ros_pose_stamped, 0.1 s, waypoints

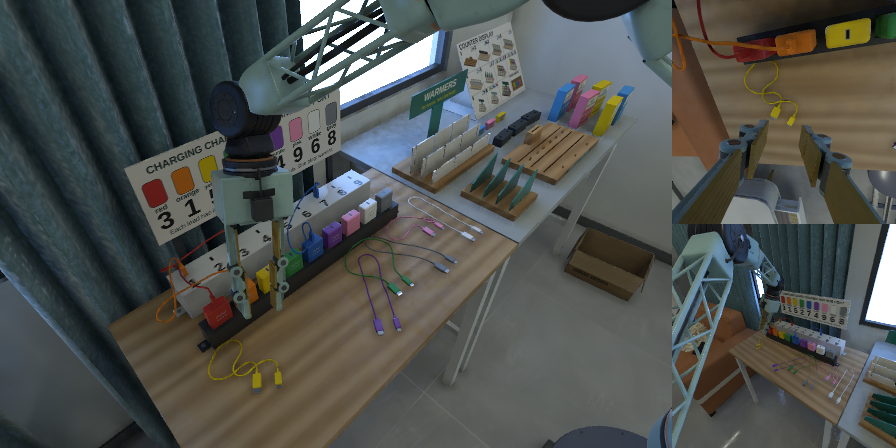R 796 515 165, -28 29 -92, -31 -93 -20, 46. Camera 370 715 744, 55 -51 -66, -69 -72 -2
pose: {position: {x: 0.7957, y: 0.5155, z: 0.1652}, orientation: {x: -0.970, y: 0.137, z: 0.160, w: 0.125}}
gripper: {position: 0.0458}

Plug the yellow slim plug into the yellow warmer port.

pose: {position: {x: 0.7862, y: 0.5169, z: 0.1292}, orientation: {x: -0.951, y: 0.209, z: 0.203, w: 0.102}}
